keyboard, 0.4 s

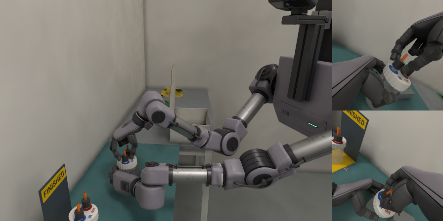R -148 451 776, 0 100 0, -100 0 -1, 27, tips 15 26 125, 22 67 126, 5 67 125, -12 43 56, -28 40 51. L -145 521 794, 1 28 96, 100 1 -1, 56, tips 15 -13 124, 24 -84 125, 5 -85 125, -14 -84 121, -34 -77 109. Base. Camera 594, 0 33 94, 100 0 0

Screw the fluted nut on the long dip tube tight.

R> w1 q44 ring 0 -2 8 little 0 -2 6 L> x15
